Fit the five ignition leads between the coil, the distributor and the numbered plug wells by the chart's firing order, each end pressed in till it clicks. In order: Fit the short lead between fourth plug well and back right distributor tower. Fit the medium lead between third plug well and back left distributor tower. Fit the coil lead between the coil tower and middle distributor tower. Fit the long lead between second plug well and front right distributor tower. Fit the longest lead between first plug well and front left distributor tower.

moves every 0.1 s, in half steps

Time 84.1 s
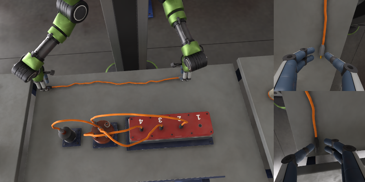C565 R373742373497599490510490401025t500478645i512521646m488521647e430657424 L560742386500600494490505599026t500522645i512479647m488479646e534655447

L505512518508508490500
hold
hold
hold
R501502502
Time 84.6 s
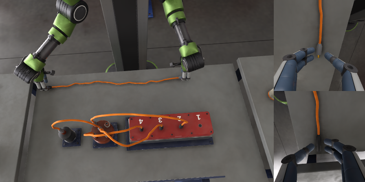C565 R371744375493599493514494401025t500478645i512521646m488521647e430657423 L560744388504600498494502600026t500522645i512479647m488479646e534655447

R504510502501504502500 L498508501
R504518502501510502500 L498518501500498500500
R504528502501512502500 L497528499
R504532502501512502500 L497532499501496502500
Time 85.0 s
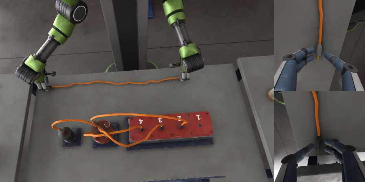C565 R371746375492599494511495401025t500478645i512521646m488521647e429657422 L560746388504600498494502600026t500522645i512479647m488479646e535655446

R504534502 L497534499
R503532501 L498530501
R501522502 L499522503500500500500
hold
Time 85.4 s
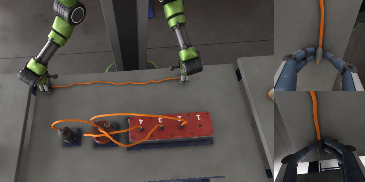C565 R372751375491599495507495400025t500478645i512521646m488521647e428657420 L560751388503600499492501600026t500522645i512479647m488479646e535656444

R501504502
hold
Rt500499501 L500500500
hold
Rt500507501i500492500m500492500 L500502500t500492500i500509500m500508500
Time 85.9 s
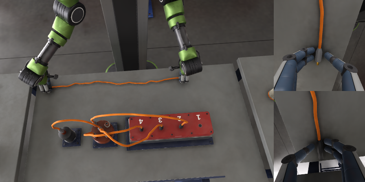C565 R372751375491599495507496400025t500479645i512521646m488521647e427657420 L560752388503600499493501600026t500522645i512479647m488479646e535656443

Rt500502499i500498499m500497499 L500504500t500495499i500504499m500503499
Rt500513495i500491497m500490497 Lt500484494i500513496m500512496
Rt500523489i500483493m500483493 Lt500474487i500521491m500520492
Rt500528486i500478491m500478490 Lt500473486i500523490m500522491
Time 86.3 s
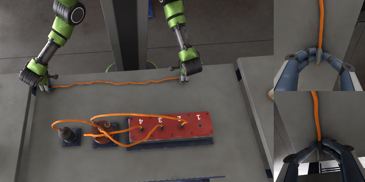C565 R372752375491599495507495400012t500486643i512514645m488515645e427657420 L560752388503600499493502600012t500514643i512485645m488485645e536656443

Rt500524487m500478490 Lt500476487
Rt500523488
hold
Rt500518492i500484494m500482493
Rt500515494i500486495m500485494
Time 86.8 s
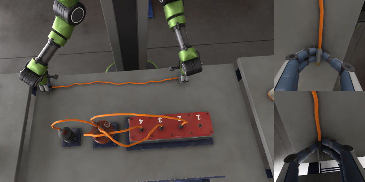C565 R372752375491599494507495400011t500486643i512514645m488514645e427657420 L560752387503600499493502600011t500513643i512485645m488485645e536656443

R504498502499502498500t500518492i500484494m500483493 L504498502
R523484502494506494500t500521489i500482492m500481491 L523482502494494502500
R547464503490512488500t500520490m500481492 L546462501487488501500
R577442501483518480500t500516493i500486494m500485494 L573438499479482504500
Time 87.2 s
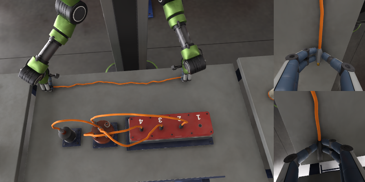C565 R376749375494599492503492400010t500486643i512514645m488514645e429657422 L564749387503600495489506599011t500513643i512485646m488485645e534656444

R597426500477522475500 L592422498473476506500
R612420493474524471500t500518492i500484493m500483493 L603414494470474505500
R615418483473524470500t500521490i500482492m500481492 L608412488470472505500
R617420471474524467500t500524487i500480490m500479490 L611414477470474505500
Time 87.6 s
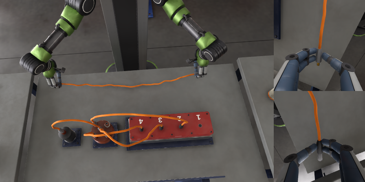C565 R394737374507597478487479403010t500486643i512514645m488514645e438656433 L580735385501598479474521594011t500513643i512486646m488485645e528655443

R615424460474524467500 L610418468470474505500
R615430450477524467500 L604424462470474505500
R614436444477522467500t500523488 L596428460470476505500
R616440440480520468500 L584436461472478504500
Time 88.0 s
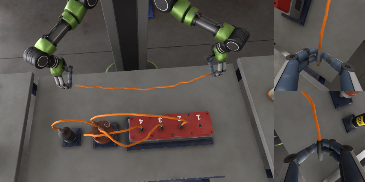C565 R412726365519592465471471409010t500486643i512514645m488514645e441655441 L596723379502593463461535585011t500513643i512486646m488485645e532657436

R618446439484518468500 L571442462473480506500
R620450440487516468500 L556448464474480504500
R623454440488516467500 L544452465477480505500
R626456445490514469500 L532456465477482505500t500477488m500521490
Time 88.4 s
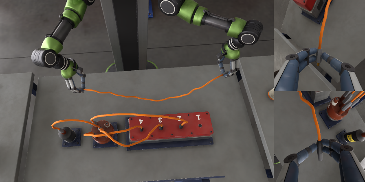C565 R432717355530585456458470414010t500486643i512514645m488514645e439654445 L605715372504587451451545575011t500513643i512486646m488485645e537657431

R629458449490512469500 L528458466477484505500
R630460455491510470500 L520460468477484505500
R631460456491510470500 L516460469478484507500
R633462460491510470500 L511460469480484506500
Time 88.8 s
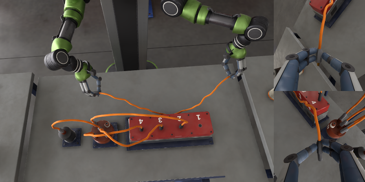C565 R453711348539577450449473418010t500486643i512514645m488514645e433654446 L609708367507581441443551564011t500513643i512486646m488485645e540657430

R634462462489510471500 L508458469480486506500
R637464465489510471500 L505458471481486507500
R636464468488508470500 L503458472481486507500
R638466471488508470500 L502460473481486507500
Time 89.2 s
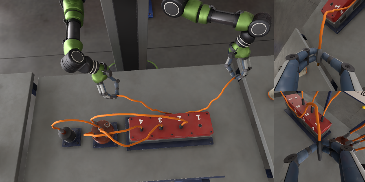C565 R475705342547568444441477423010t500486643i512514645m488514645e428654445 L610702361509575434436555554011t500513643i512486646m488485645e541657429

R639468473488508470500 L502460473481486507500
R641472476486510471500 L502460473481486507500
R642476478486510471500 L501460476482486509500
R642478481484508472500 L501462476484484508500
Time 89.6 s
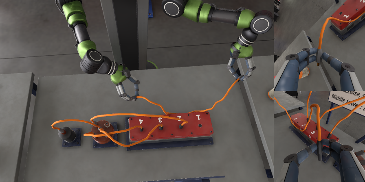C565 R498701337553556437434481428010t500486643i512514645m488514645e423655440 L611696357511568428430557543011t500513643i512486646m488485645e541657429

R643480482484508472500 L502464477485484510500
R644482484484508472500 L502466477485484510500
R644482484483508473500 L504468476483484511500
R644482484483506473500 L504470476483484511500
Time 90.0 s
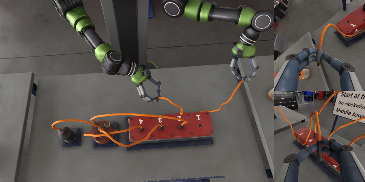C565 R521697334557542430428485432010t500486643i512514645m488514645e424657431 L612690353515563424424556532011t500514643i512486646m488485645e541657429

R644480484482506476500 L505470478483484511500
R642478481482506476500 L503472479485484510500
R641474476480506477500t500523489i500479490m500478490 L503474479485484510500
R638470467482508479500 L502474477483482511500t500478489i500523489m500522490
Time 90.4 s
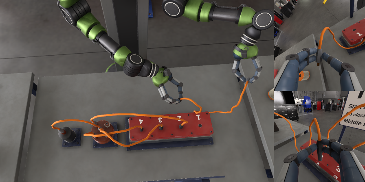C565 R541694331559530425424488436010t500486643i512513645m488514645e433657420 L612686349518558421419554521011t500514643i512486646m488485645e541657429

R634468457483508480500 L502476477483482511500
R622466441484510482500 L501476476483482511500
R604468429485510484500 L502476477483482511500
R577470424487510487500 L501478480485484510500
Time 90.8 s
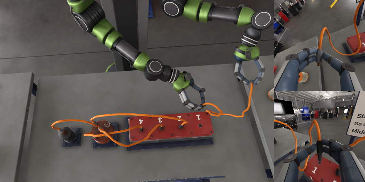C565 R563689321557515419419491441010t500486643i512513645m488514645e450654408 L614682344524552418414550506011t500514643i512486646m488485645e540657429

R550474430489508490500 L500482486488486508500
R525480451 L499488491492492505500
R509488473496504498500t500518492i500483492m500483492
Rt500515494i500486494m500486494
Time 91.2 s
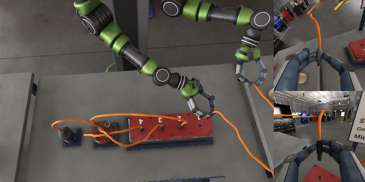C565 R568686313555510417417492444010t500486644i512513645m488513645e459650400 L614681342526549417412547500011t500514643i512486646m488486645e539657430

L497496502
hold
hold
hold
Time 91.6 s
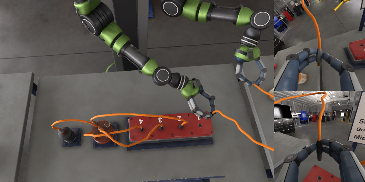C565 R568686313555510417417491445011t500485644i512513645m488513645e459649400 L614681343526549417412547500011t500514643i512487645m488486645e539657430

hold
hold
R495498503 L497496502
hold
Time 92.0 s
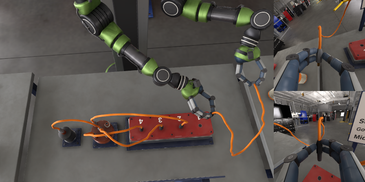C565 R568686313555510417417492445011t500485644i512513645m488513645e459649400 L614681342526549417412547500011t500514643i512486646m488486645e539657430

hold
Lt500480491i500521490m500519491
Lt500485495i500516493m500515494
hold
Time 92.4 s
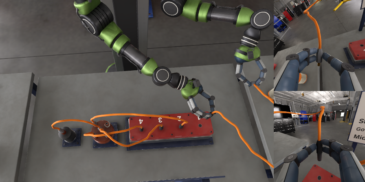C565 R568686313555510417417491445011t500485644i512513645m488513645e459649400 L614680342526549417412547500012t500515644i512486646m488486645e539657430

Lm500514494
Lt500483493i500515493
L497498502
R498500504 L497500502
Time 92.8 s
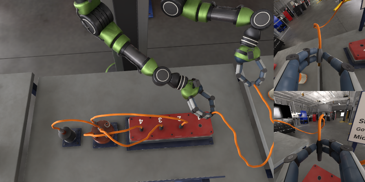C565 R568686313555510417417491445011t500485644i512513645m488513645e459649400 L614680342526549417412547500012t500515645i512487646m488487645e539657430

R499510503e502512499 L497510502e500512500
R499526503e502528499 L498526501e500528500
R498544501e503544498 L498546501e500544500
R498560501e504550495 L498560501e500552500
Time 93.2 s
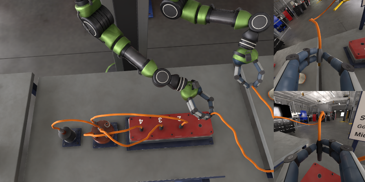C565 R568691313555510417417492445011t500485644i512513645m488513645e459653400 L614686342526549417412547500012t500515645i512487646m488487645e539660430

R497564502e504552495 L498564501e500556500
R497560502e502554496 L497560502e500556500
R497556502e502554499 L497556502e500556500
R498554504e502554499 L498554504e500556500
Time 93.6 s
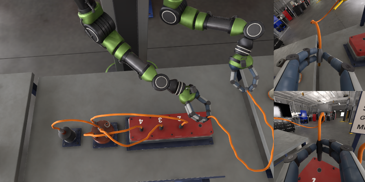C565 R568701313555510417417491445011t500485644i512513645m488513645e459661400 L614696342526549417412547500012t500515645i512487646m488487645e539669430

R498552504e502554499 L498550504e500556500
R499552503e502554499 L498552504t500483492m500512495e500556500
R498546501e498556501 L498546501e502556499
R498534501e497552502 L498534501e502550499
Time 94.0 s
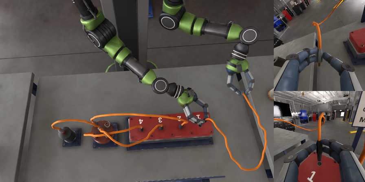C565 R568708313555510417417492445011t500485644i512513645m488513645e459670400 L614703342526549417412547500012t500515645i512487646m488487645e539678430

hold
hold
hold
hold
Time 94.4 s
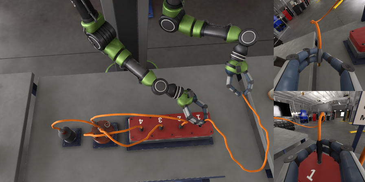C565 R568711313555510417417492445011t500485644i512513645m488513645e459675400 L614705342526549417412547500012t500515645i512487646m488487645e539682430

hold
hold
hold
hold
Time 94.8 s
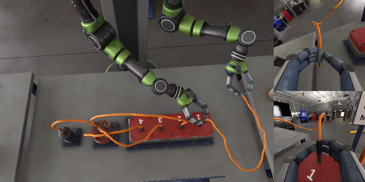C565 R568711313555510417417491445011t500485644i512513645m488513645e459675400 L614706342526549417412547500012t500515644i512487646m488487645e539682430

hold
hold
hold
hold
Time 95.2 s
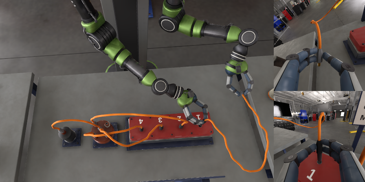C565 R568711313555510417417491445011t500485644i512513645m488513645e459675400 L614706342526549417412547500012t500515644i512487646m488487645e539682430

hold
hold
hold
hold
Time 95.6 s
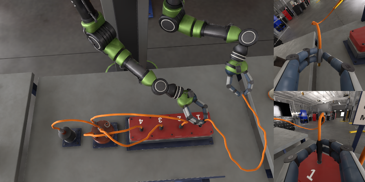C565 R568711313555510417417491445011t500485644i512513645m488513645e459675400 L614706342526549417412547500012t500515644i512487646m488487645e539682430

hold
hold
hold
hold
